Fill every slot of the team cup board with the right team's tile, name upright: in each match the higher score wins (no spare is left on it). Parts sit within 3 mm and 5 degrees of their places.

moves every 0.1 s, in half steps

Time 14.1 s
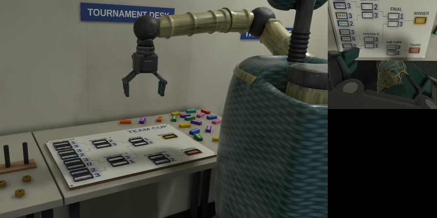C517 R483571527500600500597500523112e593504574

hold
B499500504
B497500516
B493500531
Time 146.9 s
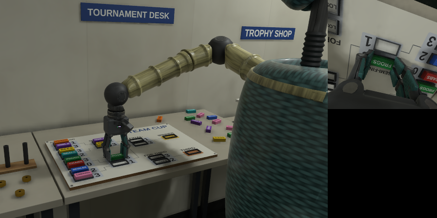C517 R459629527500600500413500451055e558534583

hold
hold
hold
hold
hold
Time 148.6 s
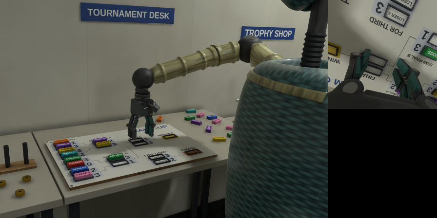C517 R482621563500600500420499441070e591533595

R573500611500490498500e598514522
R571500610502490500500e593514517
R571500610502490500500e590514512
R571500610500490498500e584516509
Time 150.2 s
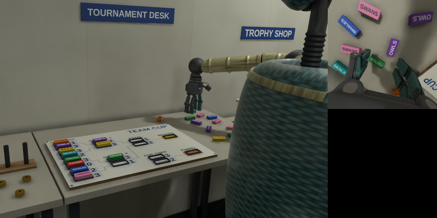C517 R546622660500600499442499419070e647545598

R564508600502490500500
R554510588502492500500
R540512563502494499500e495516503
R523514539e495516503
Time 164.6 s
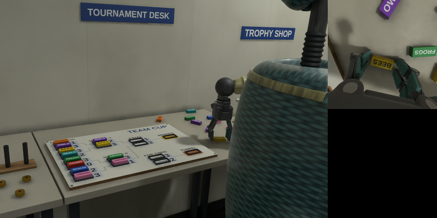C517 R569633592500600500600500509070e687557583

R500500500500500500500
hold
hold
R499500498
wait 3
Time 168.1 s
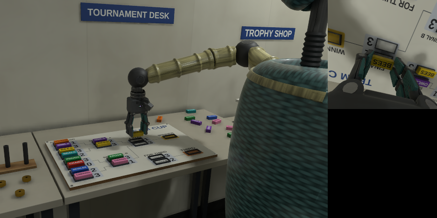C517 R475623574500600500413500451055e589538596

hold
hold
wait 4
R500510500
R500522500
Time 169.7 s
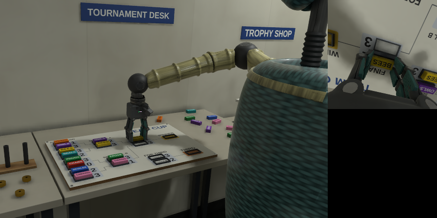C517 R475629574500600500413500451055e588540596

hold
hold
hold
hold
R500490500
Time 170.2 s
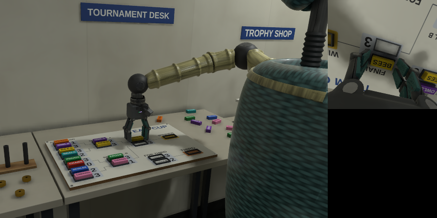C517 R475630574500600500413500451070e588540596

R500480500
R502468499
R508464500
R527468507500502500500
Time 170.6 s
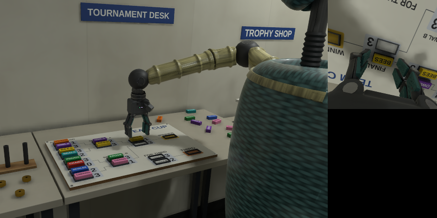C517 R476624574500600500413500451070e590537596

R550478514
R579490524
R601498531500502500500e605504516
R615498535e622510514
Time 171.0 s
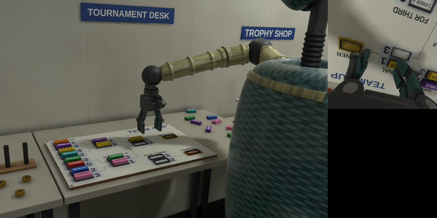C517 R492621579500600500412500452070e607536598

R621498536
R623500537500502500500
R623500537500504498500
R625500537
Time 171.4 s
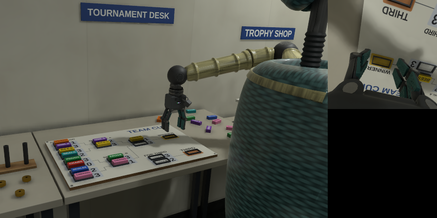C517 R515621586499600500412499453070e635538599

R623500537499502498500e628526482
R623500537
R625500537500502498500
R623500537500504498500
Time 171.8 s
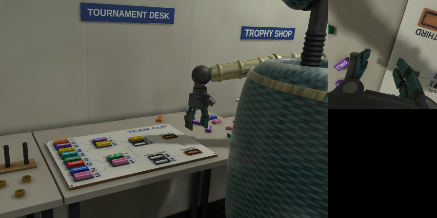C517 R545621594499600500411499454070e664543593

R623498537
R622502539500502498500
R622504539500502498500
R613508534
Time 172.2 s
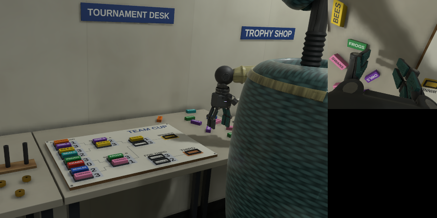C517 R572621602499600500410499456070e690552581

R598512530500502498500
R573514522500502498500
R546514514
R521512507
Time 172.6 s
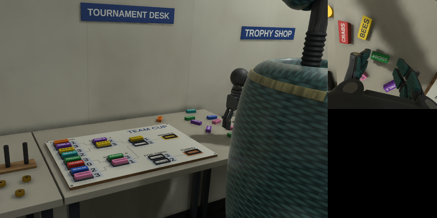C517 R588624607499600500410499457070e703559572

R505510503
hold
hold
R500500498
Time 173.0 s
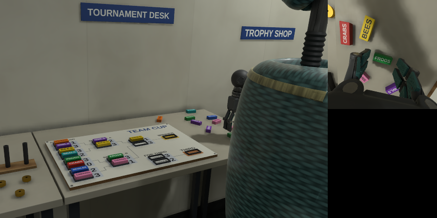C517 R589626608500600500410500457070e704560572

hold
hold
R498498500
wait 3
R498498500
hold
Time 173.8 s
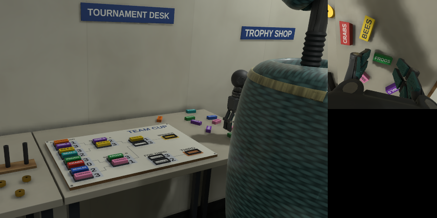C517 R589626608500600500410500457070e703559572

hold
hold
R498512500
R498524500
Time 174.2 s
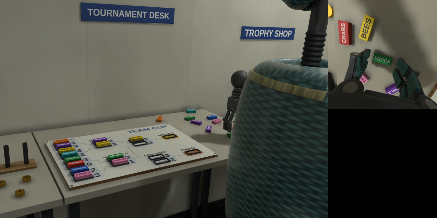C517 R589628608500600500410500457070e703559572

R499528498
R499522498
R499516498
R498510500
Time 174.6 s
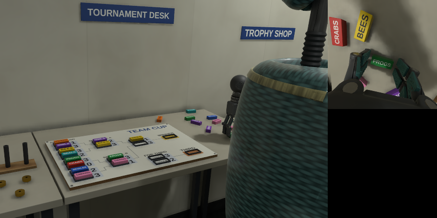C517 R589632607500600500410500457070e703560573

hold
hold
R500498498500500500474
hold
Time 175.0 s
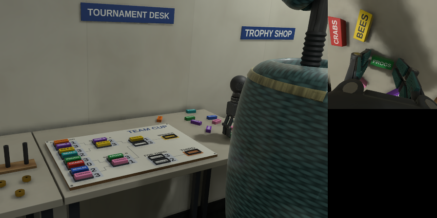C517 R589633607500600500410500457061e703560573

hold
hold
hold
hold
R500488500
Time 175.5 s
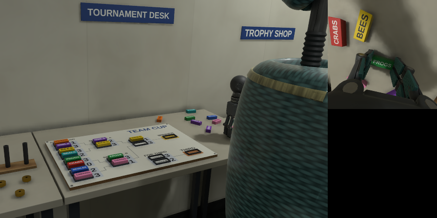C517 R589632607500600500410500457055e703560573

R498476500500498500500
R495460497500496500500
R487450493500490500500
R467448485500472498500e479486517
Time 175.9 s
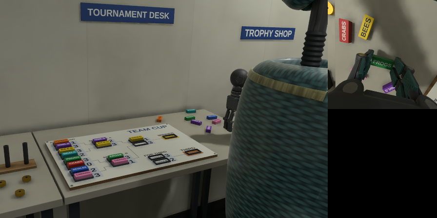C517 R587623607499600500413499451055e703559573

R446454478500454498500
R423472471500438498500
R408486465500424500500
R399496458500416500500
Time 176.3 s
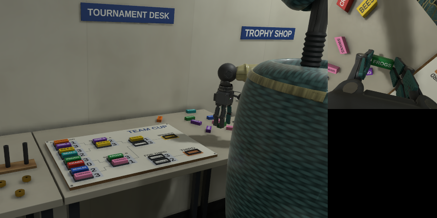C517 R572618601501600500441501420055e690552581

R397498458500414502500
R397498458500414502500e405472544
R397498458500414502500
R397500460500412500500
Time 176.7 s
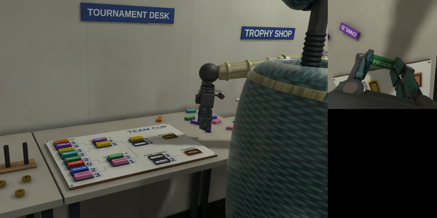C517 R547618591500600500510500400055e669544591

R397500460500412500500
R397500458500414500500
R397498458500414502500e393488523
R397498458500414502500e394494519
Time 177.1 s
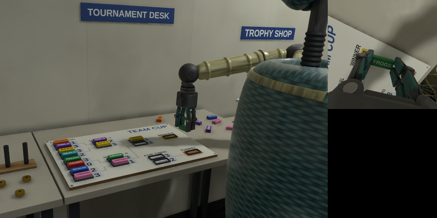C517 R525618583501600500569500427055e644539598

R397500460500414502500e391496514
R397500460500412502500e393494508
R399500460500412500500e392498504
R399502458502414500500e393504500
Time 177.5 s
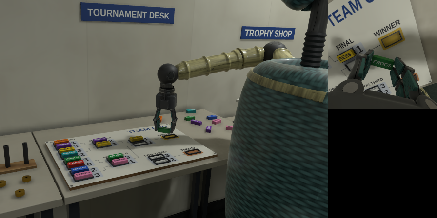C517 R502618574501600500599499485055e620538600

R399506458501416502500
R406508462500420502500
R419512468500430502500
R440512477501450502500
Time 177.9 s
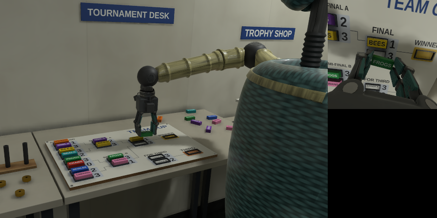C517 R483620566500600500592500540055e598540598

R462514486501468502500
R483512494500484500500
R495510497500494500500
R500506500
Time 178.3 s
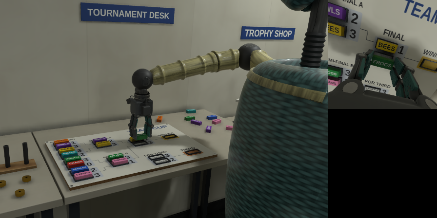C517 R480623565500600500587500550055e592541597

hold
hold
R500500500
hold
hold
hold
hold
R500500498
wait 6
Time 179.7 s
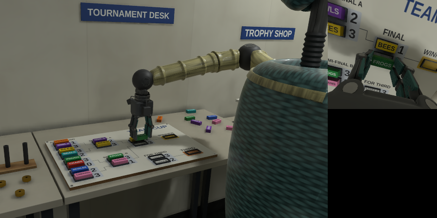C517 R480623565500600500587500549055e593541597

R500512500
R500522500
R500526500
R500522500
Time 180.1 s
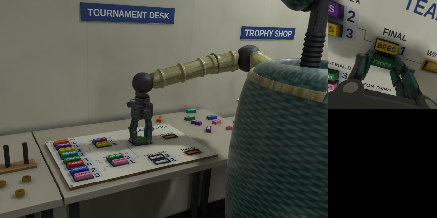C517 R480627565500600500587500549055e592543598

R500516498
R500510500
hold
hold
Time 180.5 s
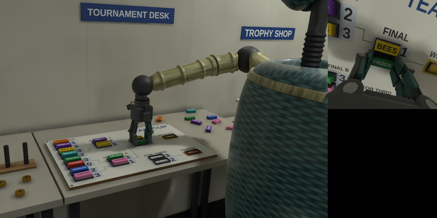C517 R480629565500600500587500549055e592544598

R500502500500500500515
hold
hold
hold
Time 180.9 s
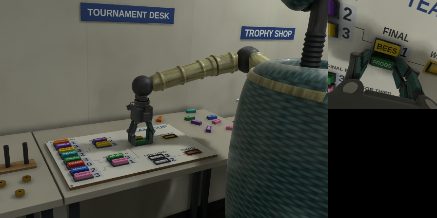C517 R480630565500600500587500549070e592544598

hold
hold
R500490498e502502500
R500478500
R501468502
